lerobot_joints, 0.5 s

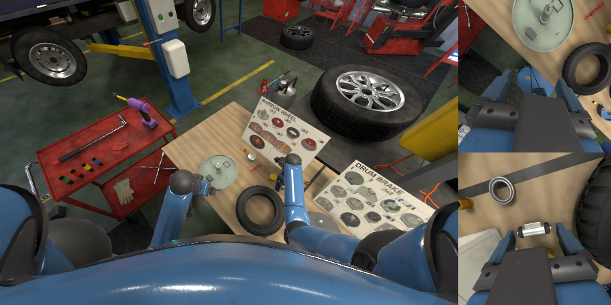R joints 8 7 81 -5 -92 130, 451 -289 16, -9 -8 -99, -66 75 0, 86. L joints -20 -17 142 0 -109 9, 334 123 220, 25 -9 -96, -19 -98 5, 94. Torso joints 840. Base. Camera 99 2 892, 53 2 -85, 3 -100 0
{"right_j1.pos": 8.2, "right_j2.pos": 6.8, "right_j3.pos": 80.7, "right_j4.pos": -5.1, "right_j5.pos": -92.1, "right_j6.pos": 130.4, "right_grip.pos": 91, "left_j1.pos": -19.9, "left_j2.pos": -17.3, "left_j3.pos": 141.5, "left_j4.pos": 0.2, "left_j5.pos": -109.0, "left_j6.pos": 9.3, "left_grip.pos": 100, "t1.pos": 840.4, "forward.pos": 0.0, "left.pos": 0.0, "turn_left.pos": 0.0}

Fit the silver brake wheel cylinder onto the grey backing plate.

{"right_j1.pos": 8.2, "right_j2.pos": 6.8, "right_j3.pos": 80.8, "right_j4.pos": -5.1, "right_j5.pos": -92.3, "right_j6.pos": 130.4, "right_grip.pos": 60, "left_j1.pos": -19.9, "left_j2.pos": -17.3, "left_j3.pos": 141.6, "left_j4.pos": 0.2, "left_j5.pos": -109.0, "left_j6.pos": 9.3, "left_grip.pos": 100, "t1.pos": 840.4, "forward.pos": 0.0, "left.pos": -0.1, "turn_left.pos": 0.0}
